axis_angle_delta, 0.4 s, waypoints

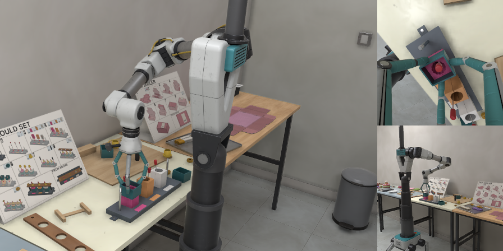R 312 -66 889, -1 -1 -100, 38 -92 1, 50, tips 0 -33 198, 23 14 197, -28 20 198. Base. Camera -387 1265 1705, 32 -88 -35, -92 -38 9

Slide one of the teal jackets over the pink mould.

position: -0.2 0.0 -4.0; rotation: 0.59 0.80 0.11 0.2; gripper: 3.3; thumb: -0.1 3.8 -1.3; index: -3.4 -2.1 -1.4; middle: 4.3 -3.9 -2.4
base: 0.0 -0.1 0.0
